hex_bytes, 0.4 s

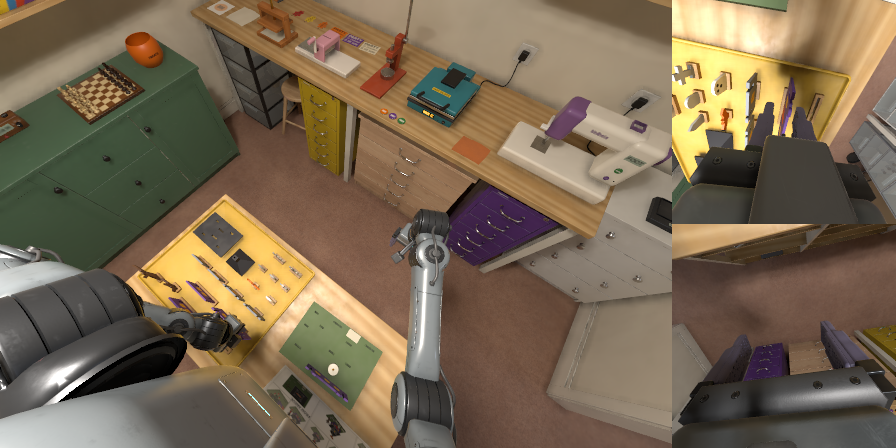R 223 744 237, 0 100 0, -78 0 63, 94. L -324 893 5, 0 100 0, -62 0 -79, 28. Base. Head 39 66. Camera 1055, 0 91 41, 100 0 0

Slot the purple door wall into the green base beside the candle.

8008008008008008000004EA892902803803821B40800800800800800
